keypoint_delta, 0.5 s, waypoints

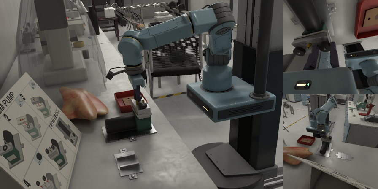R -54 452 1050, 1 100 -1, -21 1 98, 31. Camera 570, -3 40 92, 100 8 0

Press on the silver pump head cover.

R500493502500500492498500509
